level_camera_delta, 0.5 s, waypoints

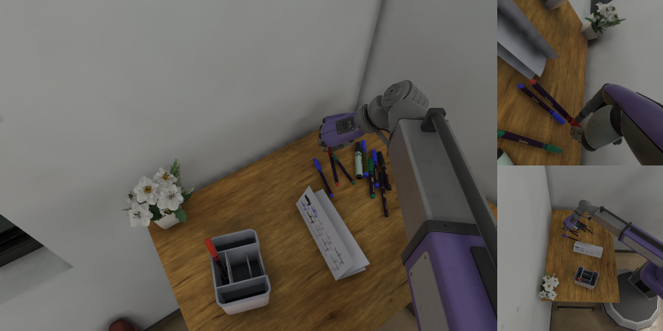R 175 553 534, 4 90 43, -100 5 -1, 0, tips 14 39 122, 16 60 122, 6 34 79, -8 30 71, -17 31 63. Camera 638, -6 75 66, 100 8 0

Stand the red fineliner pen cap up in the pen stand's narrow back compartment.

R476467521557509487500t500505498i501497499m500500499r500500499l501500501
